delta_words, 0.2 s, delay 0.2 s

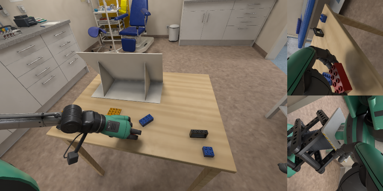R 211 250 27, -43 88 21, -44 0 -90, 76, tips 15 1 124, 24 92 125, 6 92 125, -10 40 66, -21 39 60. L -98 441 261, 11 88 46, -98 0 22, 58, tips 15 -11 124, 24 -83 126, 7 -84 125, -10 -40 59, -21 -39 53. Base. Head 20 32. Camera 490, -5 68 73, 100 7 0

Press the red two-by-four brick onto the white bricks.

R right 0 open 1t500500500i500500500m500501500r500500500l500500499 L up 6 tipaway 0 close 15t503470494i499516498m500514497r499498498l500499498 B500500500 E499500
